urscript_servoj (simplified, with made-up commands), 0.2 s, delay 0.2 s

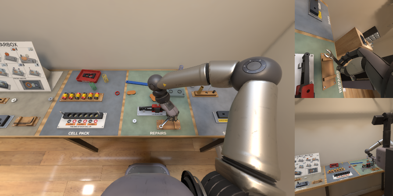R joints 114 24 49 105 122 93 20, 368 -115 91, -4 -2 -100, -73 -68 5, 8, tips 13 29 104, 19 49 105, 5 49 105, -8 35 50. Torso joints 781. Base. Head 0 56. Camera 122 -1 620, 56 0 -83, 0 -100 0
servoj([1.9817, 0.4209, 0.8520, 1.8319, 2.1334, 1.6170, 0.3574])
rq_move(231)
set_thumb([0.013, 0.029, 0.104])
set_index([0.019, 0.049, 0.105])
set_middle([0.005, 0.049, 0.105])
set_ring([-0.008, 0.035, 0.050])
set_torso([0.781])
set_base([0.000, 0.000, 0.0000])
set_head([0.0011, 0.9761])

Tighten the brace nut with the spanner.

servoj([1.9965, 0.3602, 0.8626, 1.8994, 1.9841, 1.6315, 0.1697])
rq_move(255)
set_thumb([0.013, 0.033, 0.103])
set_index([0.020, 0.046, 0.105])
set_middle([0.005, 0.048, 0.105])
set_ring([-0.008, 0.034, 0.050])
set_base([0.000, 0.000, -0.0001])
set_head([-0.0004, 0.9737])
